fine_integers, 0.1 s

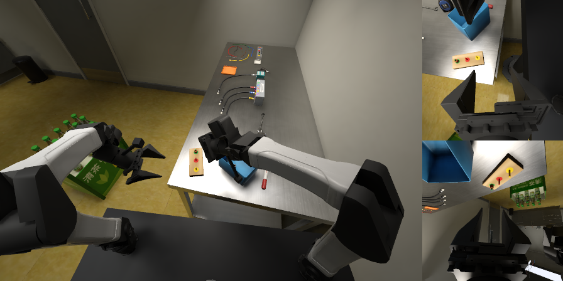R 382 46 173, 53 49 -70, -65 76 4, 42. L 291 221 203, 10 -67 -73, -99 -12 -2, 75. Camera 29 8 701, 62 7 -78, 11 -99 0
38157,4627,17305,-8106,22322,3887,4200,29072,22110,20288,19055,-17032,7660,7500

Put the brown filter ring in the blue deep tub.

40881,7912,15133,-8126,22479,3822,4200,29080,22116,20283,19054,-17031,7660,7500
